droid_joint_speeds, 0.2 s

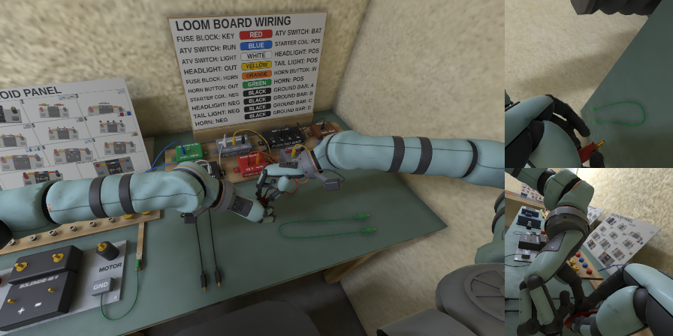R joints 51 81 -57 126 126 -34 -2, 365 -133 142, -26 46 -85, 62 75 22, 1, tips 12 30 105, 13 49 105, 5 38 53. L joints 76 33 -77 111 90 -36 -57, 359 -128 116, 46 -54 -71, 76 65 0, 12, tips 14 -22 91, 14 -57 91, 6 -37 62. Torso joints 278. Base. Head -16 43. Camera 119 -25 545, 64 -20 -74, -27 -96 2

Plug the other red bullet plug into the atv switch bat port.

[0.75, -0.08, -0.34, 0.03, -0.78, -0.19, 1.03, 1.00, 0.000, 0.000, 0.000, 0.000, 0.000, 0.000, 0.000, 0.000, 0.000, -0.06, 0.39, 0.03, 0.41, 0.01, 0.00, 0.03, 0.85, 0.000, 0.000, 0.000, 0.000, 0.000, 0.000, 0.000, 0.000, 0.000, 0.000, 0.000, 0.000, 0.00, 0.00, 0.00]
